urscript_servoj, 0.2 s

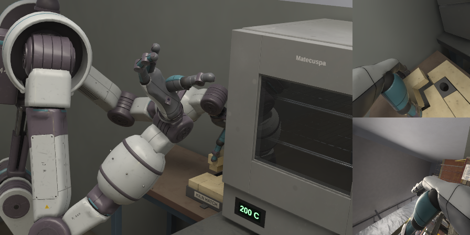R joints 3 16 30 140 -109 -70 129, 253 -580 1410, 22 -80 56, -90 6 43, 119, tips 21 -14 152, 30 130 154, 6 130 155. L joints 56 12 -57 96 12 -111 70, 665 -41 935, -17 8 -98, -91 -39 12, 93, tips 22 -2 154, 30 -115 155, 6 -116 155. Torso joints 554. Base. Camera -157 -1570 1642, 36 88 -31, 93 -37 3
servoj([0.0546, 0.2834, 0.5203, 2.4487, -1.9002, -1.2208, 2.2579]) # right
rq_move(0) # right
set_thumb([0.021, -0.014, 0.152]) # right
set_index([0.030, 0.130, 0.154]) # right
set_middle([0.006, 0.130, 0.155]) # right
servoj([0.9688, 0.2026, -0.9870, 1.6678, 0.2168, -1.9347, 1.2269]) # left
rq_move(55) # left
set_thumb([0.022, -0.002, 0.154]) # left
set_index([0.030, -0.115, 0.155]) # left
set_middle([0.006, -0.116, 0.155]) # left
set_torso([0.554])
set_base([0.000, 0.000, 0.0000])

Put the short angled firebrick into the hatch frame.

servoj([0.9858, 0.2159, -1.0208, 1.6610, 0.2458, -1.9149, 1.2512]) # left
rq_move(87) # left
set_thumb([0.023, -0.030, 0.154]) # left
set_index([0.030, -0.096, 0.156]) # left
set_middle([0.006, -0.105, 0.154]) # left
